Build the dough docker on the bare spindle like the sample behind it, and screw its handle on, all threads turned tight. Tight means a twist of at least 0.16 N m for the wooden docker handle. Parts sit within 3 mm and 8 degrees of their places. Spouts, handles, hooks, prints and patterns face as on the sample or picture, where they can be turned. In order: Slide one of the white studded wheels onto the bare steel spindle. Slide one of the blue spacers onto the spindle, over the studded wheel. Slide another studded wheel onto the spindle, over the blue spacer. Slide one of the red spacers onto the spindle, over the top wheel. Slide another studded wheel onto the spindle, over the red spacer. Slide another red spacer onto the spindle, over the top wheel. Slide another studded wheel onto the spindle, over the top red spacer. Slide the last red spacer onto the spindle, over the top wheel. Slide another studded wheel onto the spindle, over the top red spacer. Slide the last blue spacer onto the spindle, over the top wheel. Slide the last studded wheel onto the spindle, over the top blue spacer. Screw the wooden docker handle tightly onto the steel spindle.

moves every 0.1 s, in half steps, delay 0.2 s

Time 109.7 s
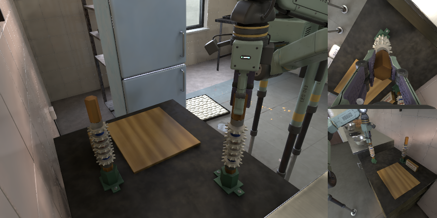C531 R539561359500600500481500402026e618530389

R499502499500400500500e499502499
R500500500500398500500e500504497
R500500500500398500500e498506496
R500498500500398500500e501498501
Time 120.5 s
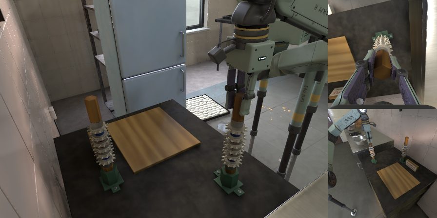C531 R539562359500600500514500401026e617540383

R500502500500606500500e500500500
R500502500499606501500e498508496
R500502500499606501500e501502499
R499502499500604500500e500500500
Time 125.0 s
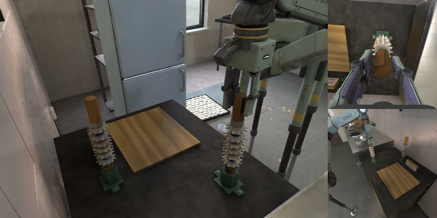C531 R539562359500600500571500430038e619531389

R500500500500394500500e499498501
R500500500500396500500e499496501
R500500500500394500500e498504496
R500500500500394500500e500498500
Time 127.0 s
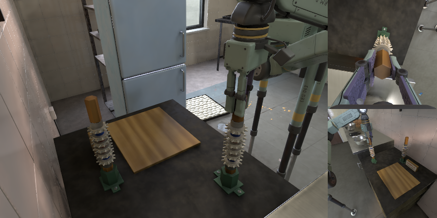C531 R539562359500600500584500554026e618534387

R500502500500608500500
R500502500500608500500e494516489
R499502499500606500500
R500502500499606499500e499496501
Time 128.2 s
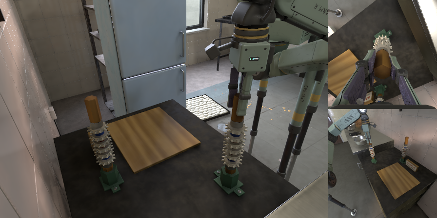C531 R539562359500600500477500403026e617539383

R500502500500608500500e500500500
R500502500500608500500e500500500
R499502499500604500500e501498501
R499502499500606500500
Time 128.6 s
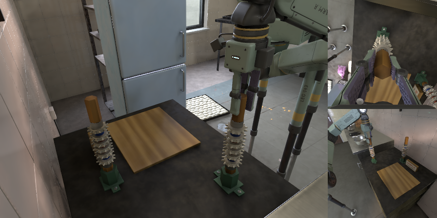C531 R539562359500600500415500448026e617540383

R500502500499606501500e501500501
R500502500499606501500e503498503
R500502500499606501500e503494503
R499502499500606500500e499502499
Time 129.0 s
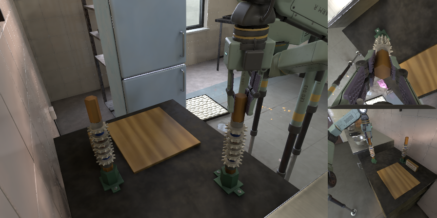C531 R539562359500600500403500525026e617540383

R500502500500604500500
R500502500500588500500e496518490
R500502500500566500500e498506496
R500502500500540500500
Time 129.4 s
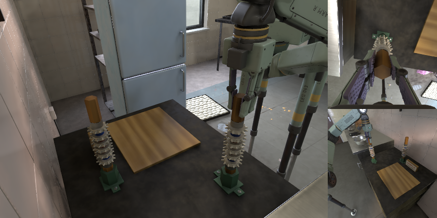C531 R539562359500600500445500583026e616542382

hold
hold
hold
R500502500500498500513
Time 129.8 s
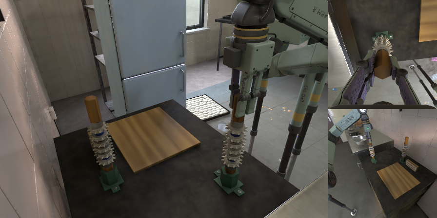C531 R539562359500600500461500592026e616542382

hold
hold
hold
hold
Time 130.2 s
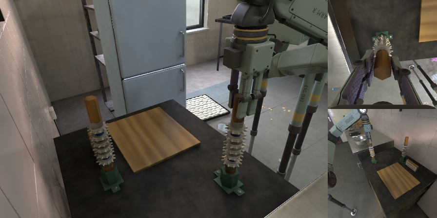C531 R539562359500600500460500592039e616542382

hold
R500500500500486500500
R500500500500462500500
R500498500500434500500
R500498500500410500500
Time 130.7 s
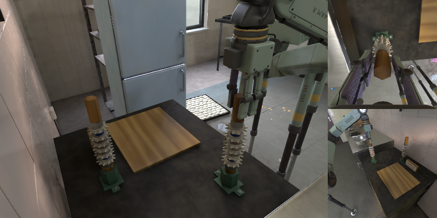C531 R539562359500600500453500588039e616541382

R500500500500398500500e510466521
R500500500500396500500
R500498500500394500500
R500498500500396500500
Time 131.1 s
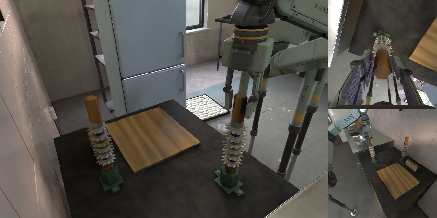C531 R539562359500600500408500539039e618535386

R500500500500394500500e504484510
R500500500500394500500e504500501
R500500500499396501500e501502499
R500500500500396500500e501498501
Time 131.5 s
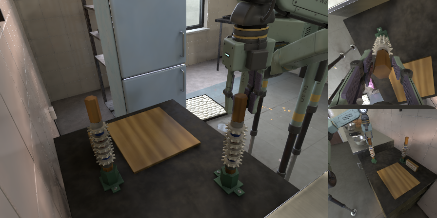C531 R539562359500600500408500462039e619531388

R500498500500394500500e499498501
R499500499500394500500e498506496
R500500500500392500500e500498500
R500500500500394500500e500498500
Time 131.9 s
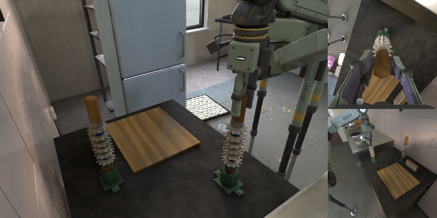C531 R539562359500600500462500407039e619531388

R500498500500396500500e500498503
R500500500500394500500e499504499
R501500499500396500500e499496501
R500500500500394500500e499500499
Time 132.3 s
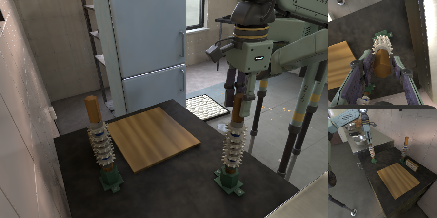C531 R539562359500600500539500408039e619531389

R500498500500394500500e500502497
R500500500500394500500e499502499
R500500500500394500500e499498501
R500500500500392500500e499498501
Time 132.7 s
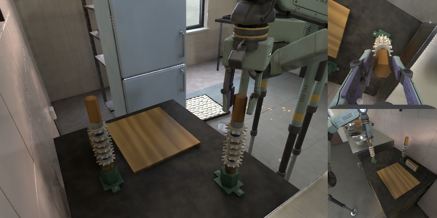C531 R539561359500600500593500463039e619531388

R500500500500396500500e498504496
R500500500500392500500e500498500
R500500500500402500500e500498500
R501498501500418500500e499502499
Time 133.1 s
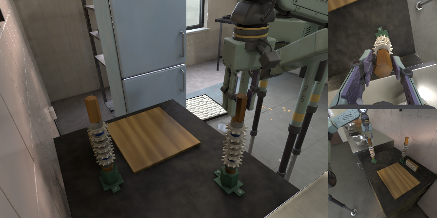C531 R539562359500600500592500540039e619531388

R500500500500446500481
R500502500500476500500
R500502500
hold
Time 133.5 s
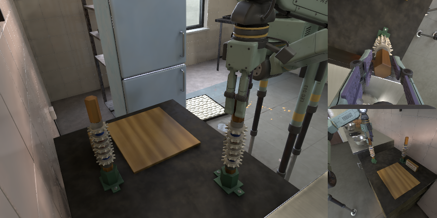C531 R539561359500600500560500580038e619531389

hold
hold
hold
R500500500500500500493
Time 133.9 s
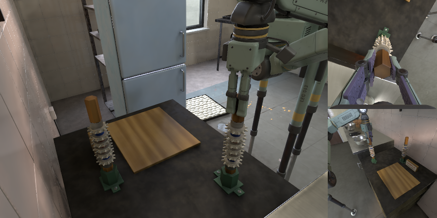C531 R539562359500600500559500581026e619531389

hold
hold
R500500500500524500500
R500500500500550500500
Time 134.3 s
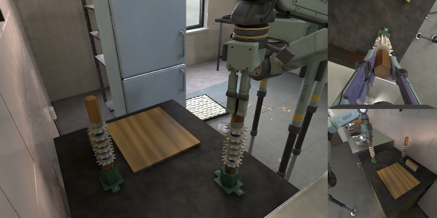C531 R539562359500600500559500581026e619531389

R500502500500572500500
R500502500500586500500
R500502500500594500500
R500502500500594500500
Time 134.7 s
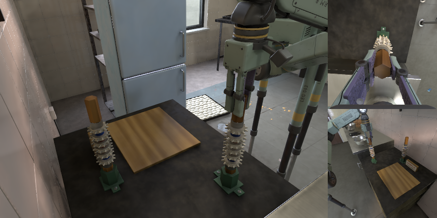C531 R539562359500600500591500542026e618535386

R500502500500594500500
R499502499500594500500e494508494
R499502499500596500500
R500502500500594500500e501496501
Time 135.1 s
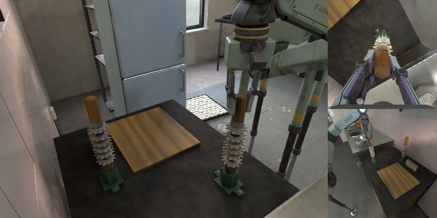C531 R539562359500600500597500474026e617540383

R500502500500594500500
R500502500500594500500e501496501
R499502499499580499500e502490507
R500502500500560500500
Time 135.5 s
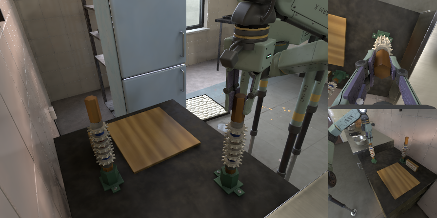C531 R539562359500600500557500418026e617540383

R500502500500534500500
hold
hold
R500502500500546500500e501496501
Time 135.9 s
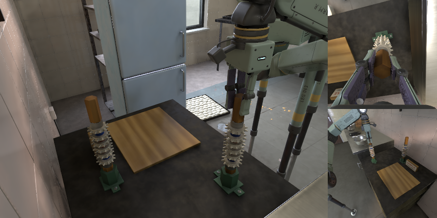C531 R539562359500600500531500405026e617540383

R500502500500584500500e501496501
R500502500500562500500
hold
hold
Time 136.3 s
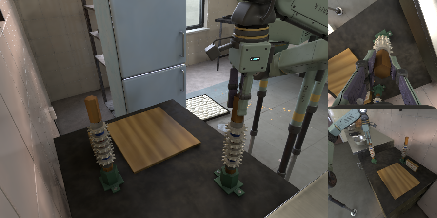C531 R539562359500600500492500400026e617539383

R499502499500500500500
hold
R500502500500508500500
R500502500499544501500e500506497
R500502500499578501500e501496501
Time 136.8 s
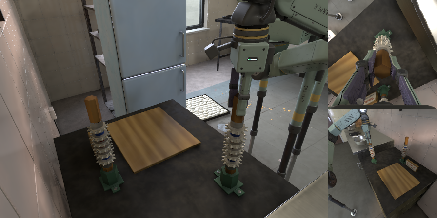C531 R539562359500600501488501401026e617540383

R499502499500560500500
hold
hold
hold
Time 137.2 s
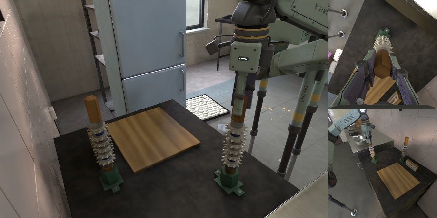C531 R539562359500600501452500412026e617540383

R499502499499546501500e500504497
R499502499499586501500e501498501
R499502499500566500500
hold
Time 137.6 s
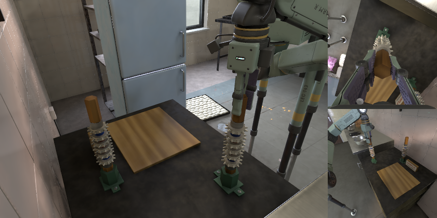C531 R539562359500600500429500430028e617539383

hold
R500500500499504501500
hold
R500500500500500500491
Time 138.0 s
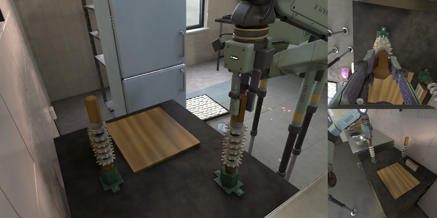C531 R539562359500600501421500439027e617540383

hold
R499500501499500499518
hold
hold
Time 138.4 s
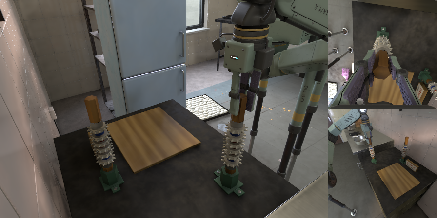C531 R539562359500600500421500439027e617539383

hold
hold
hold
R500494500
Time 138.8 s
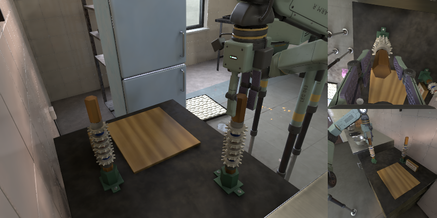C531 R539562359501600500421500439045e616539383

R500484500
R499466501
R499446504e489464517
R496444516e489454523
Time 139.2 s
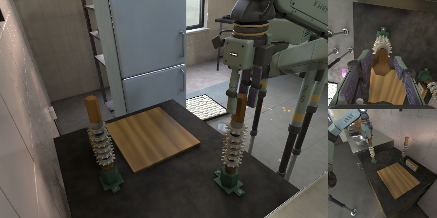C531 R539558359500600500421500439045e615538384

R490456534e492460523
R482476557500500500525
R474490580
R471498594
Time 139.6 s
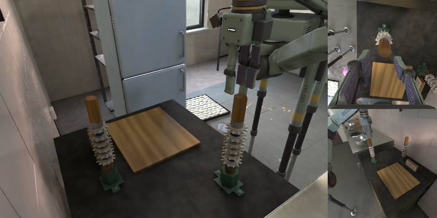C531 R537549366500600500421500439045e613529388

R470500598
R471500591501500501500
R472500584
R478500567
